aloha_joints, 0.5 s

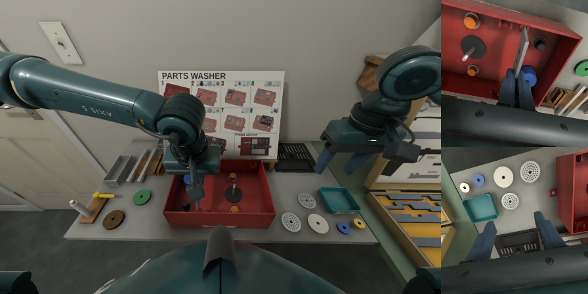R joints 118 69 -101 127 106 -97 60, 340 -269 205, 1 -2 -100, 2 100 -2, 59. L joints 112 27 -103 126 -85 78 -83, 343 56 152, 17 0 -99, 1 100 0, 3. Torso joints 363. Base. Head 0 42. Camera 113 0 477, 74 0 -67, 0 -100 0
[1.955, 0.467, -1.790, 2.202, -1.488, 1.357, -1.450, 0.03, 2.059, 1.198, -1.761, 2.223, 1.859, -1.685, 1.046, 0.54, 0.363, 0.000, 0.000, 0.000, 0.000, 0.734]

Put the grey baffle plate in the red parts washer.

[1.884, 0.450, -1.855, 2.209, -1.600, 1.314, -1.412, 0.00, 2.059, 1.198, -1.761, 2.224, 1.859, -1.685, 1.046, 0.54, 0.363, 0.000, 0.000, 0.000, 0.000, 0.734]
